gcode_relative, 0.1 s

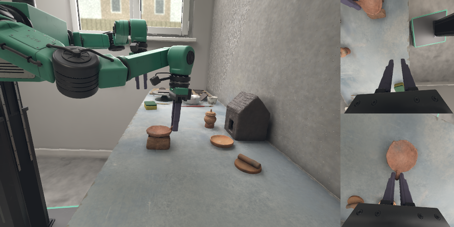R 537 -145 66, -6 -2 -100, -12 99 -1, 11. L 422 68 171, 5 -4 -100, -99 12 -5, 21. Camera 441 -699 284, 13 95 -29, 99 -13 3

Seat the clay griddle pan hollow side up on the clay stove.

T1 G91 G1 X0.0 Y0.0 Z0.0 A0.0 B0.0 C0.0 S0.4
